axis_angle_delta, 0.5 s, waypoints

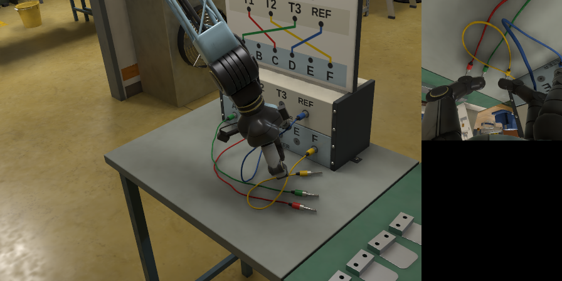R 789 -265 86, 33 -14 -93, 59 81 9, 24, tips 0 -25 158, 30 124 157, 0 23 160, -30 125 157. Camera 190 -979 735, 43 74 -52, 83 -55 -10

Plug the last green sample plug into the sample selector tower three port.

position: -0.1 -0.1 -5.3; rotation: -0.15 -0.27 -0.95 1.6; gripper: 2.4; thumb: 0.0 -0.1 0.0; index: 0.0 0.0 0.0; middle: 0.0 0.1 0.0; ring: 0.0 0.0 0.0
